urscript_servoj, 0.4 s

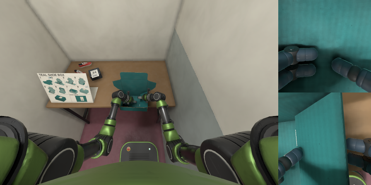R joints -11 0 99 45 -68 91, 547 -54 52, 39 12 -91, -5 -99 -15, 57, tips 0 -39 137, 12 34 134, -12 35 134. L joints -8 4 90 40 -80 89, 528 90 3, 21 -2 -98, -5 -100 1, 18, tips 0 18 127, 12 -17 130, -12 -18 128. Torso joints 665. Base. Head 0 57. Camera 101 0 857, 54 0 -84, 0 -100 0
servoj([-0.1865, -0.0006, 1.7193, 0.7776, -1.1936, 1.5887]) # right
rq_move(141) # right
set_thumb([0.000, -0.039, 0.137]) # right
set_index([0.012, 0.034, 0.134]) # right
set_middle([-0.012, 0.035, 0.134]) # right
servoj([-0.1386, 0.0720, 1.5668, 0.6929, -1.4048, 1.5502]) # left
rq_move(218) # left
set_thumb([0.000, 0.018, 0.127]) # left
set_index([0.012, -0.017, 0.130]) # left
set_middle([-0.012, -0.018, 0.128]) # left
set_torso([0.665])
set_base([0.000, 0.000, 0.0000])
set_head([-0.0004, 0.9960])

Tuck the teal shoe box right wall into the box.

servoj([-0.2428, 0.0233, 1.6783, 0.6120, -1.1889, 1.6354]) # right
rq_move(204) # right
set_thumb([0.000, -0.015, 0.129]) # right
set_index([0.012, 0.021, 0.132]) # right
set_middle([-0.012, 0.020, 0.131]) # right
servoj([-0.1387, 0.0702, 1.5565, 0.6950, -1.3962, 1.5433]) # left
rq_move(216) # left
set_thumb([0.000, 0.018, 0.128]) # left
set_middle([-0.012, -0.018, 0.130]) # left
set_base([0.000, 0.000, -0.0002])
